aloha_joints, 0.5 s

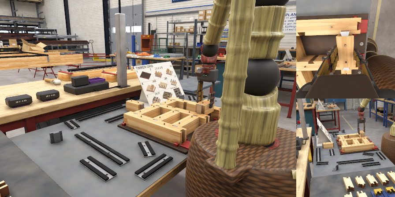R joints 35 -3 45 102 0 37 42, 400 -255 114, 0 0 -100, -97 -23 0, 49. Torso joints 204. Base. Camera -278 592 436, 78 -56 -27, -58 -82 0
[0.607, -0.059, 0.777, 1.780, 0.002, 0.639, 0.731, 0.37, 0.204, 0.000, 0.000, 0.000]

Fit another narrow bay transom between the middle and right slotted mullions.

[0.608, -0.014, 0.812, 1.766, 0.002, 0.574, 0.729, 0.28, 0.204, 0.000, 0.000, 0.000]
